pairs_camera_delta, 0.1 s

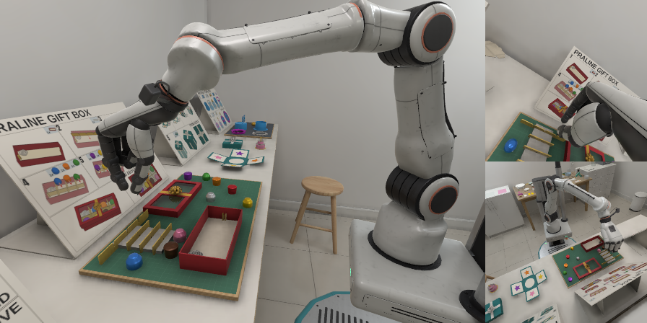R -236 46 500, -12 93 35, -95 -21 22, 0, tips 21 51 177, 23 81 178, 9 62 106, -14 57 94, -30 55 84. Base. Camera 358, 3 -94 -33

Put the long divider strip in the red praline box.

position x=-5 y=+22 z=+9 rotation rx=-0.1 ry=+0.1 rz=-1.7 grip=+1 thumb thumb_x=+0 thumb_y=+0 thumb_z=+0 index index_x=-1 index_y=+1 index_z=+0 middle middle_x=-1 middle_y=+0 middle_z=-1 ring ring_x=+0 ring_y=+0 ring_z=+0 little little_x=+1 little_y=-1 little_z=+0 | base forward=+0 left=+0 turn_left=+0.0
